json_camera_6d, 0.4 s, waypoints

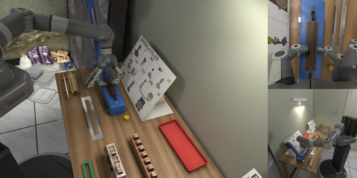R -141 -25 1191, 4 95 30, -92 15 -35, 22, tips 0 -24 158, 30 122 160, 0 22 160, -30 124 157. Base. Camera 868, 6 -74 -67
{"arm": {"position": [-0.141, -0.025, 1.191], "rotation": [0.383, 0.262, -0.886, -0.923, 0.153, -0.354], "gripper": 0.022, "thumb": [0.000, -0.024, 0.158], "index": [0.030, 0.122, 0.160], "middle": [0.000, 0.022, 0.160], "ring": [-0.030, 0.124, 0.157]}, "base": [0.000, 0.000, 0.000]}

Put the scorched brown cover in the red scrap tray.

{"arm": {"position": [-0.141, -0.026, 1.191], "rotation": [0.383, 0.262, -0.886, -0.923, 0.154, -0.354], "gripper": 0.012, "thumb": [0.000, -0.019, 0.158], "index": [0.030, 0.125, 0.157], "middle": [0.000, 0.017, 0.160], "ring": [-0.030, 0.126, 0.157]}, "base": [0.000, 0.000, 0.000]}
